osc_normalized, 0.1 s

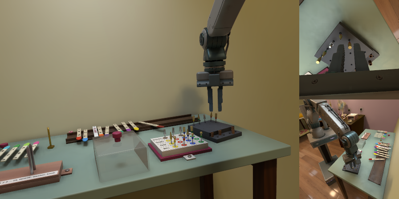R 700 78 77, 0 0 -100, -15 -99 0, 16. Camera -25 176 232, 97 16 -16, 15 -99 -8

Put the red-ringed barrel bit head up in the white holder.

[0.000, 0.000, -0.042, 0.000, 0.000, 0.000, 0.71]
